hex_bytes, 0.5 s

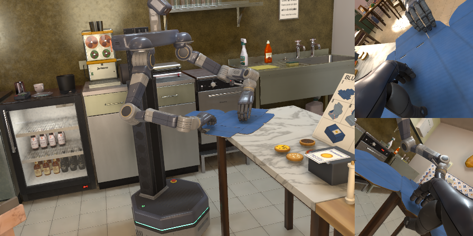R 110 511 1555, 37 77 52, 44 -64 63, 37, tips 15 21 124, 21 72 126, 4 73 125, -12 73 122, -28 75 109. L 317 498 1648, 0 100 -1, 47 1 88, 68, tips 15 -4 124, 21 -87 125, 4 -87 125, -12 -88 122, -28 -91 109. Base. Camera 1335, -2 28 96, 100 8 0

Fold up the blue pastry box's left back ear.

7F27FA8038008008009DB8008008008008008008008008008008008008008008008008008008008008004C07FF7F37FE8047F38007FD7EC802800800800800800800800800800
